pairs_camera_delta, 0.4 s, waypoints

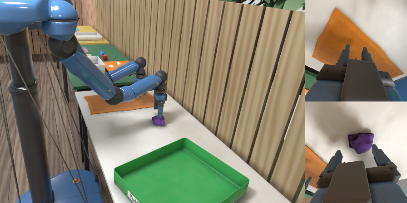R 33 60 1514, -6 90 42, 19 43 -88, 94. L -76 -51 1694, 1 89 45, -60 36 -71, 40. Base. Camera 1557, 7 -90 -43

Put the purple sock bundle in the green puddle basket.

R: position x=+6 y=+4 z=-32 rotation rx=+0.0 ry=+0.0 rz=+0.1 | L: position x=+0 y=+0 z=-1 | base forward=+0 left=+0 turn_left=+0.0
